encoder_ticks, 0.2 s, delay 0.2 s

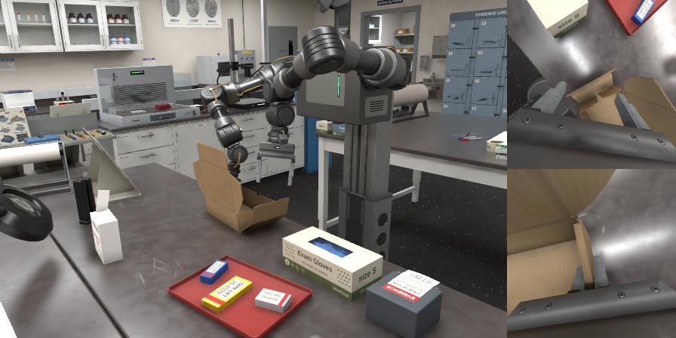R joints 75 21 -117 99 -51 -43 -20, 524 -155 23, 44 1 -90, 3 -100 0, 9. L joints 104 14 -120 117 -68 -10 61, 478 157 189, 22 10 -97, 77 -63 10, 90. Torso joints 940. Base. Camera 1173 1161 582, -50 -82 -28, -84 53 -4
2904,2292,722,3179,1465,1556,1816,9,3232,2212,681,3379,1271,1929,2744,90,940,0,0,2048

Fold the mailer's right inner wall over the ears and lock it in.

2879,2294,703,3155,1534,1529,1759,7,3228,2293,653,3435,1273,1821,2537,90,939,0,0,2048
